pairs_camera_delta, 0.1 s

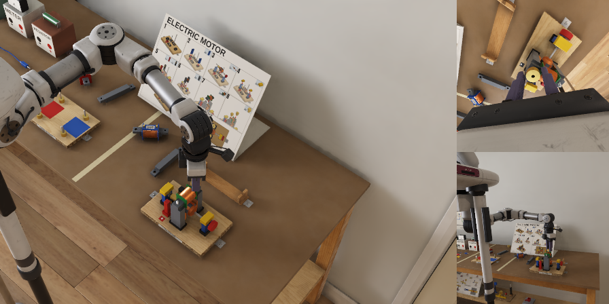R -90 79 1649, -5 63 77, 7 77 -63, 34. Base. Camera 2277, 5 -63 -77

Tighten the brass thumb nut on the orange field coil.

position x=+0 y=+0 z=+0 rotation rx=+1.3 ry=-19.7 rz=-23.9
